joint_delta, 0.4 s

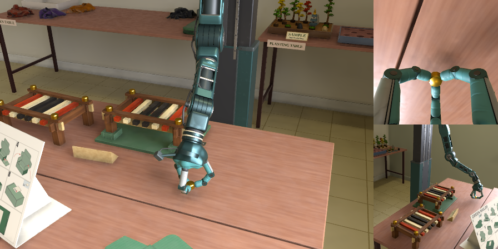R joints -12 11 55 -19 -28 -153, 467 64 770, 0 0 -100, -100 3 0, 21, tips 0 -19 135, 16 9 135, -16 9 135. Torso joints 835. Base. Camera 1311 383 1466, -82 -32 -47, -36 93 0

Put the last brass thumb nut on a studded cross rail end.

R500479571527451469485t500503498i494496496m506496496 B500500500
